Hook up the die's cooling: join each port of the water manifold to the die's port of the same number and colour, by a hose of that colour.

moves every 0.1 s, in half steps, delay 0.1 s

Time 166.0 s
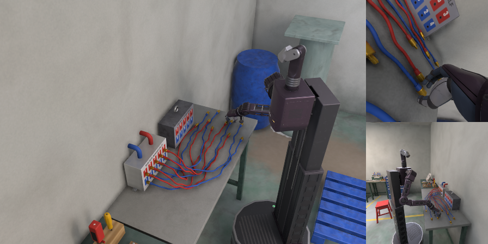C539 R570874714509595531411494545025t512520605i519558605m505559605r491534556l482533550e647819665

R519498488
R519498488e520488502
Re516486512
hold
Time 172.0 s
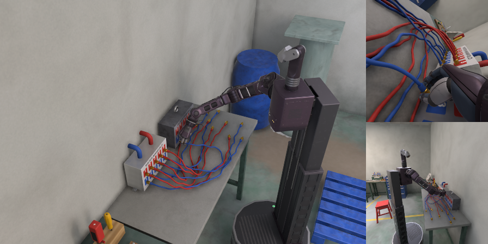C539 R489868657472595511462500407012t511527604i520550605m505553605r491536547l482535543e568801685

R504498498
R506498500
hold
hold
hold
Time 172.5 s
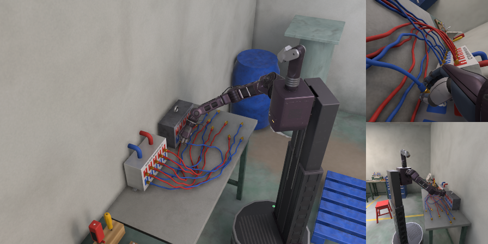C539 R489868657472595512462500407012t511527604i520550605m505553605r491536547l482535543e569801686

Rt506521493
hold
R499498499
R490498505
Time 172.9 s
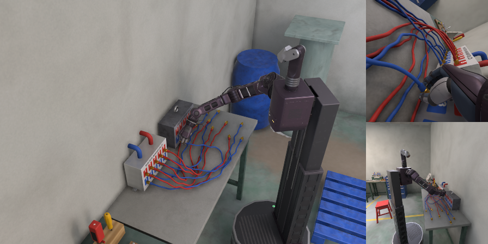C539 R489869657472595512462500407012t512527605i520551605m505553605r491536547l482535543e569801686

R483496509
R483498509501502501500
R489500503503506506500
R492500500506512511500
